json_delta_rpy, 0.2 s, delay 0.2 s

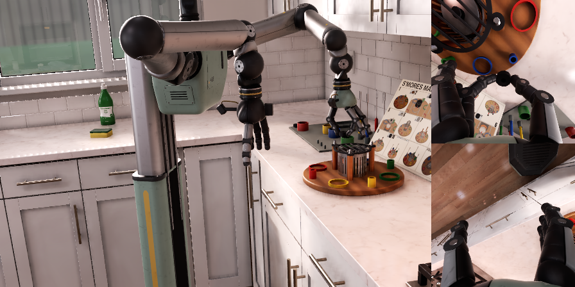R 338 -359 192, 0 0 -100, 0 100 0, 126, tips 0 -75 145, 23 74 147, 0 74 147, -23 74 147. L 542 117 132, 3 -2 -100, -91 41 -4, 22, tips 0 21 145, 23 -85 142, 0 -18 146, -23 -84 142. Base. Camera 661 -1651 573, -30 92 -26, 95 30 -7

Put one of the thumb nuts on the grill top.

{"left": {"position": {"x": 8.9, "y": -53.8, "z": 6.9}, "rotation": {"roll": 0.0, "pitch": -0.3, "yaw": 4.9}, "grip": 0.05}}
